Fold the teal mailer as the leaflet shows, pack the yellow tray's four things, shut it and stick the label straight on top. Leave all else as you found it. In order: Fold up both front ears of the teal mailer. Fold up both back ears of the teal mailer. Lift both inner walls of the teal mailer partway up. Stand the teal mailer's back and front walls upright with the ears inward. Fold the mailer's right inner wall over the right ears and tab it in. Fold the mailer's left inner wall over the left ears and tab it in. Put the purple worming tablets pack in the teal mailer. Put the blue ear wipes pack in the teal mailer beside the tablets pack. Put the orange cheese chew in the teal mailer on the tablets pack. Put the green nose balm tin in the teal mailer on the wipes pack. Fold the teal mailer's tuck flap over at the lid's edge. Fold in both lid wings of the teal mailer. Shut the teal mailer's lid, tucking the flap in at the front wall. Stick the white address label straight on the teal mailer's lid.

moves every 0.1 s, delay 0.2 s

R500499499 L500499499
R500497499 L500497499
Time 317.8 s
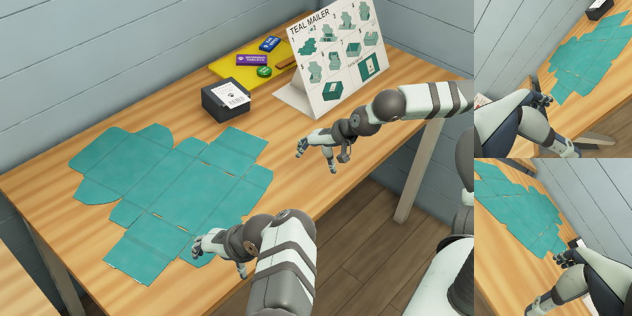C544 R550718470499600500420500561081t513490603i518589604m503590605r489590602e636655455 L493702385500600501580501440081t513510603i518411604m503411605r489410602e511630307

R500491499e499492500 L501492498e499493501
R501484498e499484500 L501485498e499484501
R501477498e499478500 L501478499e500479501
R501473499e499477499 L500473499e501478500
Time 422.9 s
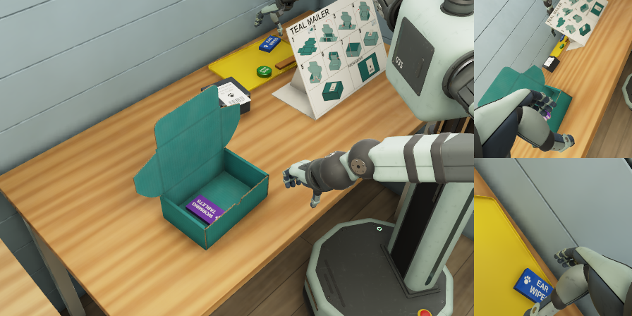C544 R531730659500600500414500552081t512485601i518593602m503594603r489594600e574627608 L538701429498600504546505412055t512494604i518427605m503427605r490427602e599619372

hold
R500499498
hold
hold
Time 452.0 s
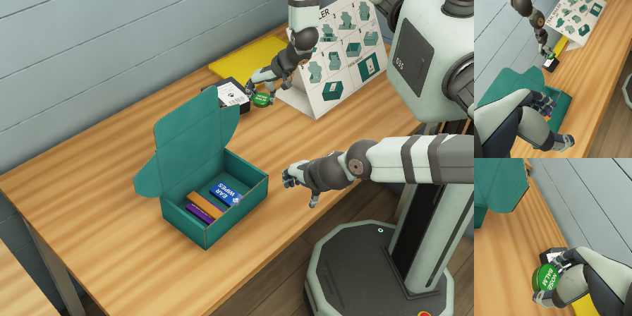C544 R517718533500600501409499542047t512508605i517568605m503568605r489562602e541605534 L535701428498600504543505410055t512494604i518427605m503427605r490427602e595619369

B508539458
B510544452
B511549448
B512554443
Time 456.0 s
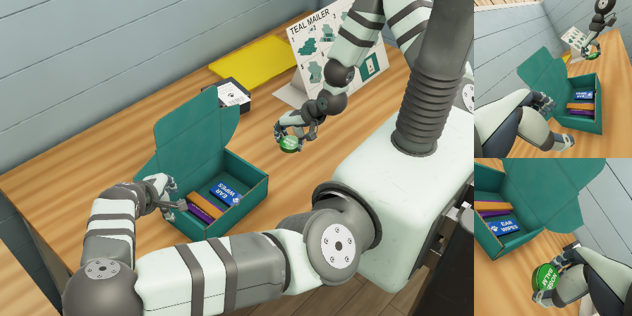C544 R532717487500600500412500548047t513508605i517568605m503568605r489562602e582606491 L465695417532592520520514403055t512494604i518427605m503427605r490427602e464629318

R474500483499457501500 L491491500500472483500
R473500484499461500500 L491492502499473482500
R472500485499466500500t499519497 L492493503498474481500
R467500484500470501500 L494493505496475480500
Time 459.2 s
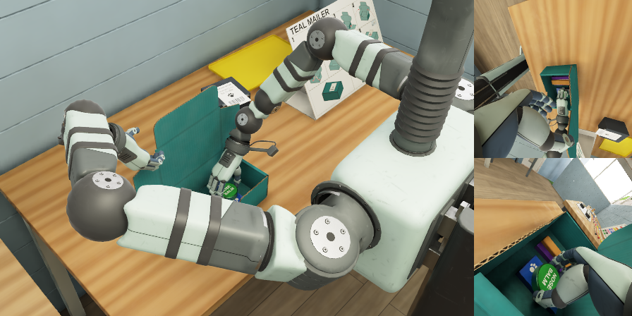C544 R494743469499600500433500425049t513507605i518568606m503569605r489562602e551639484 L451680446522536591451424542055t512494604i518427605m503427605r490427602e458623354

R503499501t500499500i500501500m500501500 L508504511
Rt500498500i500502500m500502500r500503500 L508504511
R502499501t500494500i500507500m500507500r500507500 L508503511
R502498500t500493500i500509500m500508500r500513500 L508503511
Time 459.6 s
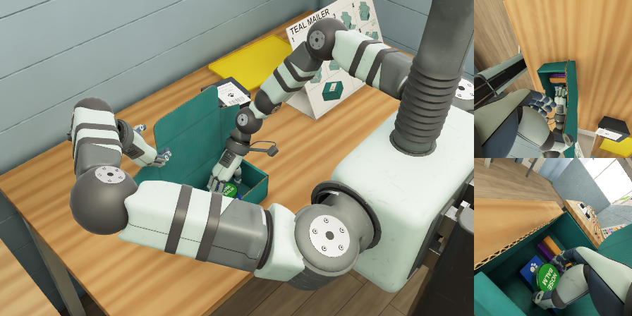C544 R494743469500600500433500425052t513506605i518570606m503570605r489564602e551639484 L453682450522536591451424542055t512494604i518427605m503427605r490427602e458624358

R505501499501500499500t500495500i500507500r500513500 L508504511
R508506497503499497500 L508504510501499501500
R507509497 L507505505506499508500
R503510497t500501500 L507505500513499517500e495511478
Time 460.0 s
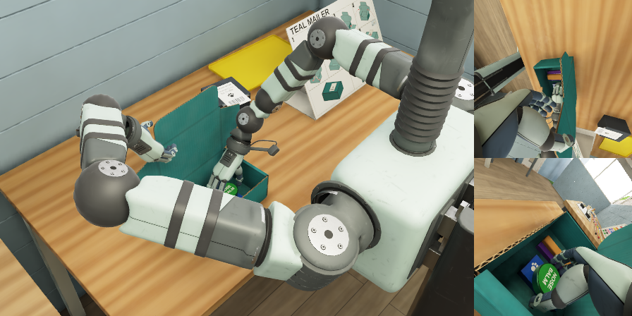C544 R495743469501600501434501425066t513499605i518578606m503578605r489577602e550639483 L456684455522536591451423542055t512494604i518427605m503427605r490427602e458626361

R502507498 L506504496518499521500
R501502499 L505503496520500521500
L505504496520502521500
Rm500501500 L505506497520503521500
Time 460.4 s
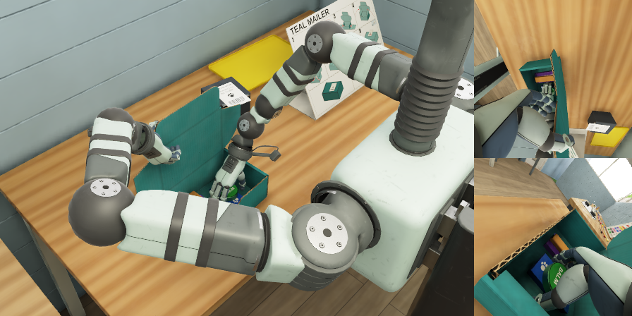C544 R496747468502600503434503425066t513500605i518579606m503578605r489579602e550641483 L458685455513518598475405521056t513495604i517427605m503427605r490427602e456630350

L505508496519504521500
L504509496519505522500t498498500
L504510495518507523500t497497500
L504510495517509523500t497496500i502498500
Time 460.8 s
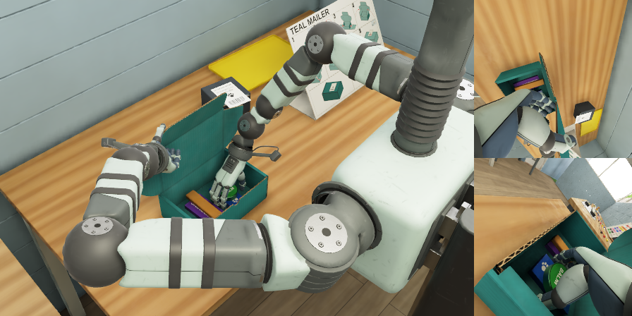C544 R496747468502600502434503425066t513500605i518579606m503579605r489579602e550641483 L460687454516497599502400497057t515497604i516428605m503427605r490427602e456638341

L502514497516510523500t496495501i503497501
L500519499513511523500t496495501i503496501
L498525500508509517500t496494500i502495500
Rm501500501 L498528500503506508500t498496501i501497500
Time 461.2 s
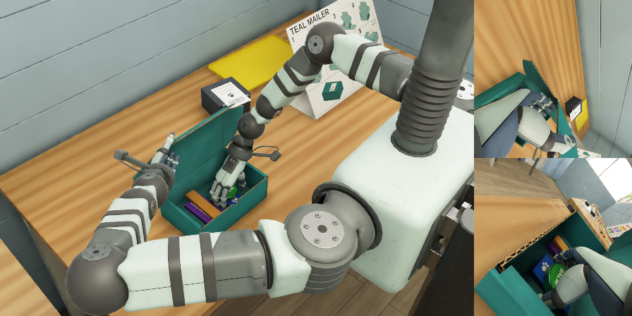C544 R496747468502600502434503425066t513500605i518579606m503579605r489579602e550641483 L462690452532482593532410472057t514498604i518429606m503427605r490427602e456646338

L497528502497502498500t500490500i499505499m500502500r500504500
L497526503492498489500t502481499i498511499m500505499r500506500
L496523504488494482500t503472496i498516498m500508499
L496520504485492479500t501500500i500496500m500498500r500497500
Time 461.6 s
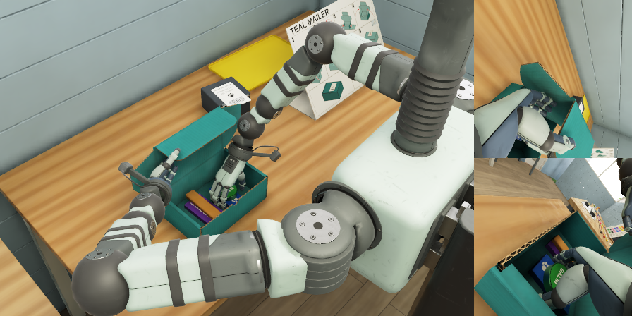C544 R496747468502600502434503425066t513500605i518579606m504579605r489579602e550641483 L461701453539484591536412469055t512496605i518429605m503428605r490428602e455650343

L495517504483492478500t501507500
L496514503482492478500t500512500
L501499497488494485500t501505499i500496500e499493504
L507482489t502499500
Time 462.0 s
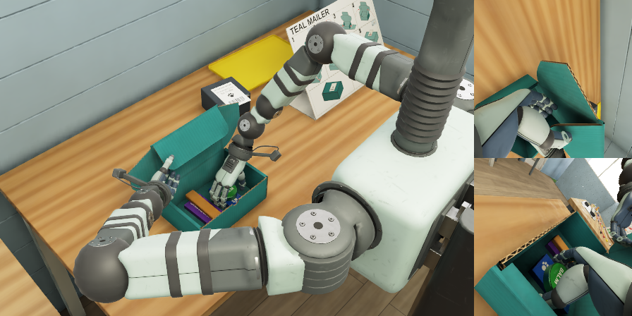C544 R496747468502600502434503425066t513500605i518579606m504579606r489579602e550641483 L459709455525494597510401491055t511496604i518429605m503428605r490428602e455648348

Rm500499500 L508470484497497497500t503497500
L505466483494495494500t503496500
L500471483490495489500t503496500
L497478482486495485500t502497500
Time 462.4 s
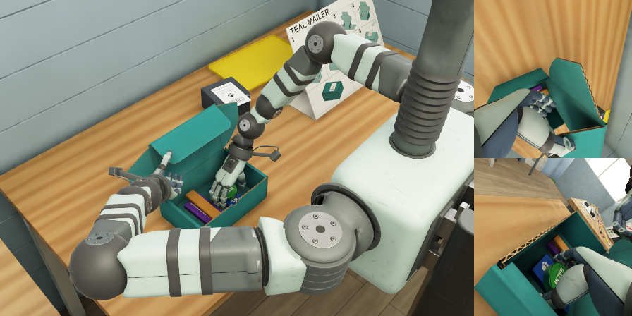C544 R496747468502600502434503425066t513500605i518579606m504579605r489579602e550641483 L461699450517502598497400502058t512497604i518427605m503427605r490427602e456641341

L495482480483496482500t500498500
L493484480483497482500
L495489486488498488500
L499495495495499495500
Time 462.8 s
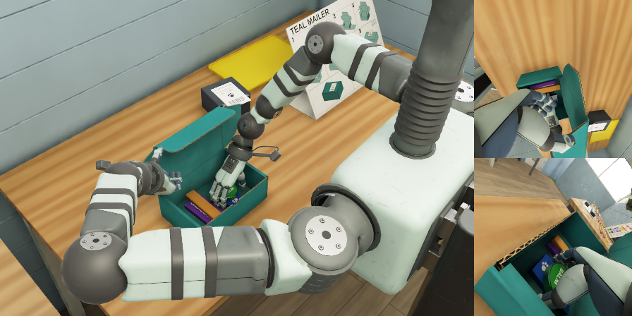C544 R496747468502600502434503425066t513500605i518579606m504578605r489579602e550641483 L458692441514520597471407523055t514495604i518427605m503427605r490427602e457633338

hold
Rm499500500
hold
hold
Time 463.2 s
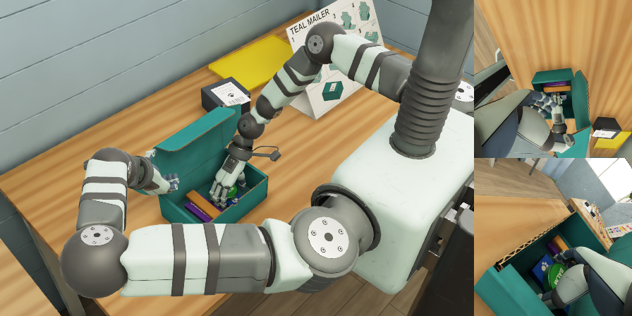C544 R496747468502600502434503425066t513500605i518579606m503578605r489579602e550641483 L457691440514524596467410527055t513495604i518427605m503427605r490427602e457632338

Rm500501500
L503499501
hold
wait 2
R503486497499502501500t500503500i500499500m500497501r501497500 L498498495503512514500t499495500i500503500m500503500r500503500
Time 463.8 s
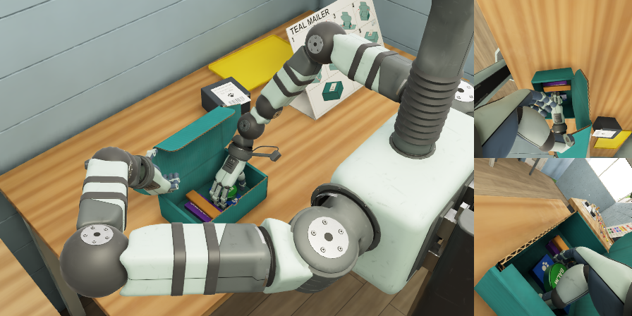C544 R496747468502600502434503425066t513500605i518579606m503579605r489579602e550641483 L458691440514524596467410527055t513495604i518427605m503427605r490427602e457632338

R505472494499503502500t500506500i500495500m500493501r501493500 L495497490506524529500t499493500i500506500m500505500r500505500
R507465493499503502500t499509500i500492500m500490500r500490500 L495495488508528534500r500505500
R510465492499502501500t499505500i500490500m500490500r500495500 L496495488508528534500t500499500i500501500m500500501r500504500
R512466492t500504500i500497500m500495500r500495500 L495495489508528534500t501490500i500505500m500502500
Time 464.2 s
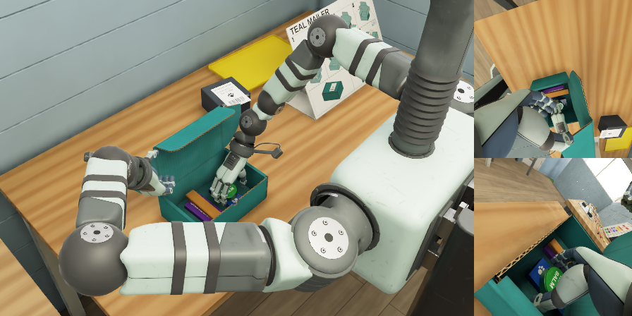C544 R498738466500600501432501427056t513505605i518574606m503573606r490573602e552632484 L456690437532525591506403524045t513489604i518432605m503431605r490431602e458629336

R513468494t500504500i500496500m500497500r500496500 L495496490507529535500t500499500i500501500m500501500
R515472499500499501500i500497500 L496496490507529535500t500496500i500503500
R517476505501498503500i500498500m500498500 L496495490508529535500t500504500i500499500m500502500
R520483513501497504500t501515498i500492499m500495499 L497494489508529535500
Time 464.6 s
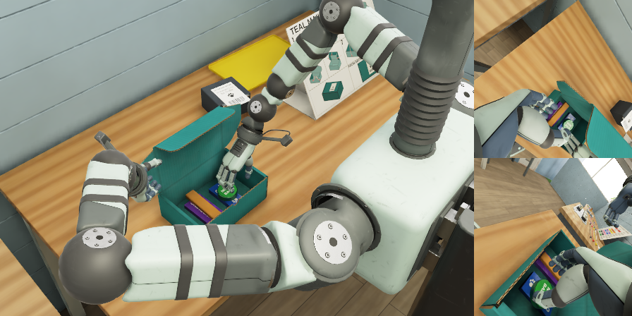C544 R503724464499600500431500428045t513510605i518568606m503567605r490568602e558619484 L454689431552538576559419500040t513485604i518434605m503432605r490433602e460626331

R522488521502496505500t500501500i500499500m500499500 L498494489508529535500
R524491525502495506500t500499500m500501500 L497495491509530535500e504510483
R524492526502495507500i500503500 L497496492509530535500e504513483
R524492526502495507500 L496498493510530535500
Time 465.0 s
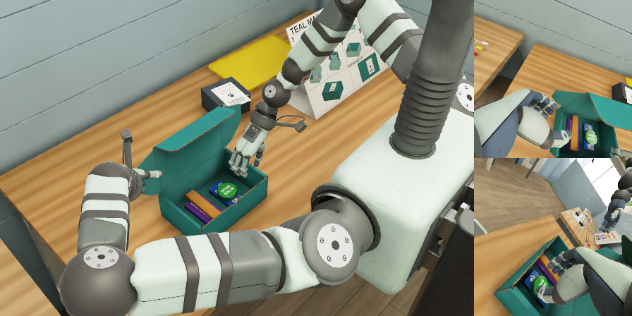C544 R510719470493600503435497424035t513517604i518564605m503565605r490567602e567613487 L453688427556556561582454466042t513488604i518434605m503433605r490433602e462628323

R524493526502495506500 L496499496511530534500
R524492526502496506500 L496502498512530532500
R522492526503496507500 L496504500512530531500
R518493524503494508500 L495506502513529529500
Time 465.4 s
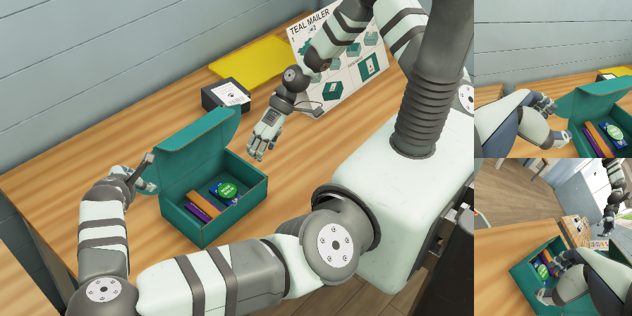C544 R520715482483598505441494420041t513512604i518566605m503566605r490567602e578611491 L451688424546575547569503428042t513488604i518434605m503433605r490433602e464633318

R512493523503492509500 L495507505513530528500
R503493522503488510500 L494509506514531528500
R494493522503485512500 L493509507515532528500
R488493521504483514500 L493510507515532528500
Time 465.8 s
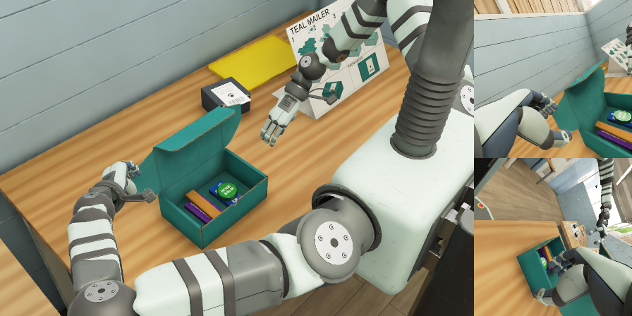C544 R526712493468595507453490412042t513512604i518566605m503566605r490567602e585613494 L447691426530584545516543411042t513488604i518434605m503433605r490433602e461635323

R486493519504482515500 L493510507515532528500
R485493519504482515500 L494510507515532528500
R484493519504483515500 L494510507515532528500
R484493519504483515500 L494511507515532528500
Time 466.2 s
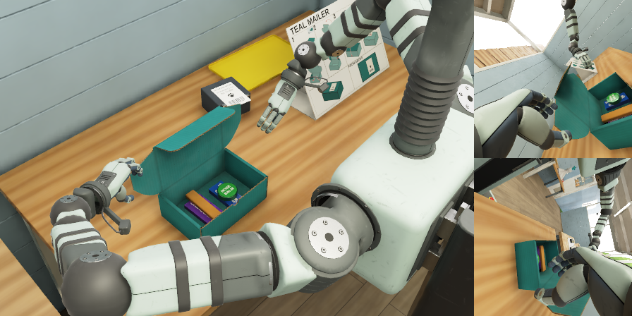C544 R520709501450587502477489403042t513512604i518566605m503567605r490567602e585621498 L443695429519584551462555425042t513488604i518434605m503433605r490433602e457637336

R484493518504482515500 L493511506515532528500
R483493518504482515500 L493510506515532528500
R484495517504484514500 L492510507515532528500
R485501504503490509500 L492511507515531528500
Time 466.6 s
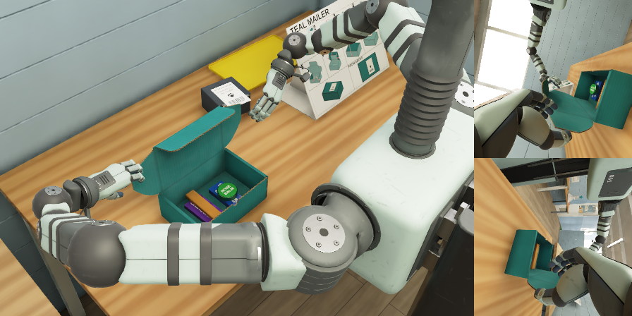C544 R511705509432573489510494401042t513512604i518566605m503567605r490567602e583638501 L439701433511576563411536473042t513488604i518434605m503434605r490433602e455643352

R483507487 L494511507514529526500e505514533
R480509477 L505510511508518517500e506506525
R482510476 L516510516503506506500
R487507482 L522511519
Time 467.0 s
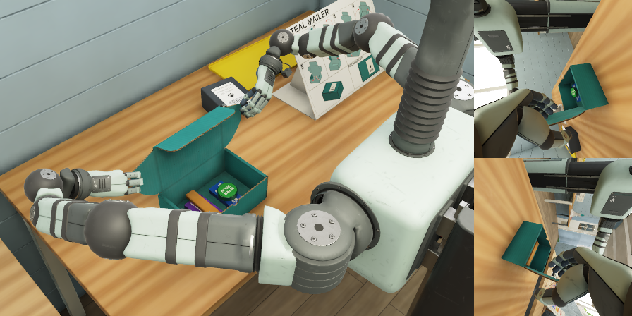C544 R503708507428568484519498402042t513512604i518566605m503567605r490567602e578645500 L437705437513568572401503515042t513488604i518434605m503434605r490433602e456648366

R493504490 L522510519500500500500
R498502496 L517507514
R501500498 L510504508
L505501502
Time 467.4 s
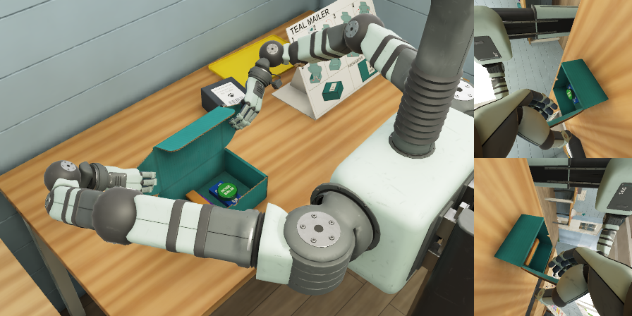C544 R499710502428568484519498402042t513512604i518566605m503567605r490567602e574645499 L444710445513568572401502516042t513488604i518434605m503434605r490433602e458648371

hold
hold
hold
hold
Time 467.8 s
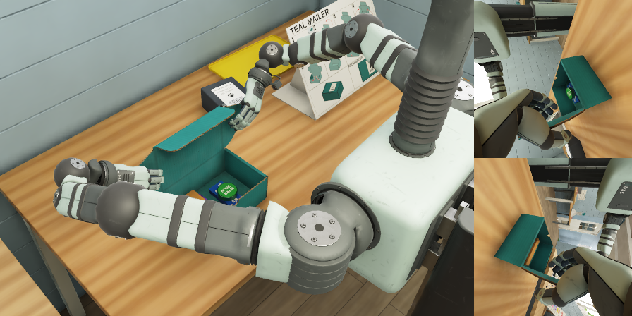C544 R499710502428568485519498402042t513512604i518566605m503567605r490567602e574645499 L446711446513568572401502516042t513488604i518434605m503434605r490433602e458648372

hold
R501499498
R501499497 L502498498
hold
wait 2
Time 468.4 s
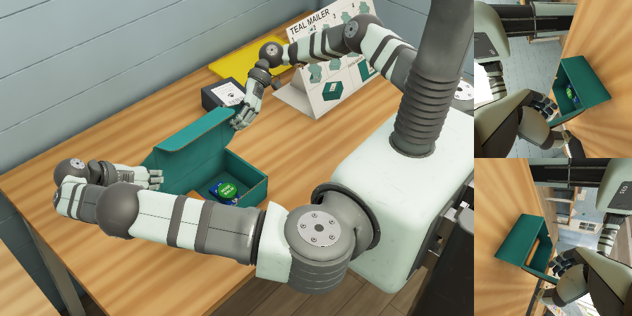C544 R499710502428568485519498402042t513512604i518566605m503567605r490567602e574645499 L446710446513568572401502515042t513488604i518434605m503434605r490433602e458648371

R502500499499500499500t500504500i500497500m500496500r500497500 L501499496499499500500t500497500i500503500m500503500r500504500
R503500499499500498500t500506500i500495500m500495500r500495500 L500499494498499499500t500495500i500505500m500505500r500505500
R503500500i500495500m500495500r500495500 L499499495499499499500r500505500
R502499501t500505500i500495500m500495500r500495500 L499499497t500496500i500505500m500505500r500505500
R502499502t500504500i500495500m500495500r500495500 L499499499t500497500i500505500m500505500r500505500
